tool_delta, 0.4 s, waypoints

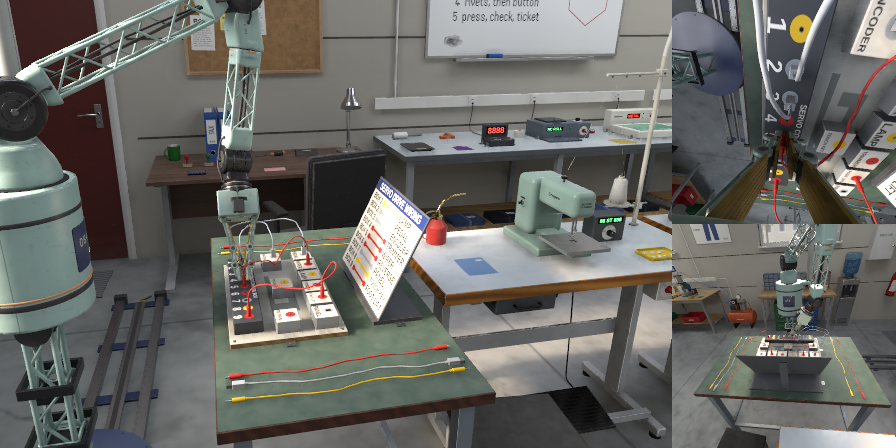R -268 674 1474, 10 87 -48, 98 0 21, 10. Base. Camera 1556, 0 34 94, 100 0 0

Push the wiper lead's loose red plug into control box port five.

R500500498500500500510 B500500500
